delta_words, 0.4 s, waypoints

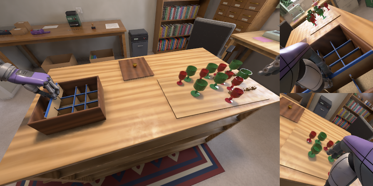R 340 166 169, 0 100 0, 0 0 100, 96, tips 15 -12 123, 21 106 124, 4 106 125, -13 107 122. L -387 344 292, 9 100 0, -95 8 -29, 0, tips 15 -40 125, 24 -54 126, 6 -54 126, -10 -37 62. Base. Head 0 48. Camera 457, 0 74 67, 100 0 0

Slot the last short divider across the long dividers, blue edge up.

R right 0 L down 20 open 1t501491497i499505498m500505498r500500500 B500500500
